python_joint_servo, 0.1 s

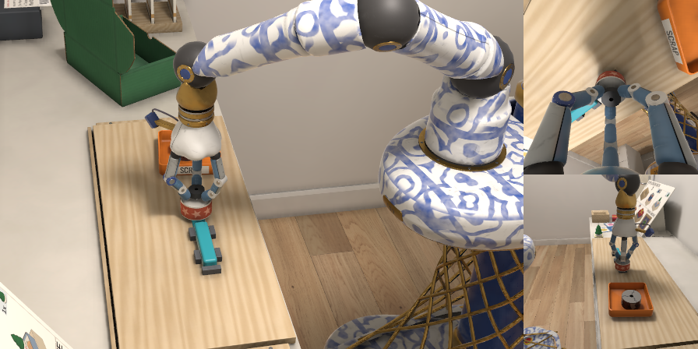R joints -22 55 -57 97 53 59 123, 533 -134 76, 0 0 -100, -100 -7 0, 24, tips 0 -19 146, 17 10 146, -18 10 146. Torso joints 537. Base. Camera 1024 992 1019, -39 -70 -59, -89 45 5
arm.servo_j([-0.384, 0.957, -0.987, 1.691, 0.922, 1.032, 2.140])
arm.gripper.move(0.024)
arm.move_thumb(0.000, -0.019, 0.146)
arm.move_index(0.017, 0.010, 0.146)
arm.move_middle(-0.018, 0.010, 0.146)
torso.move(0.537)
base.move(0.000, 0.000, 0.000)

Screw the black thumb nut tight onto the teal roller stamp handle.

arm.servo_j([-0.373, 0.946, -0.969, 1.688, 0.904, 1.022, 2.068])
arm.gripper.move(0.025)
arm.move_thumb(0.000, -0.020, 0.146)
arm.move_index(0.019, 0.011, 0.146)
arm.move_middle(-0.019, 0.010, 0.146)
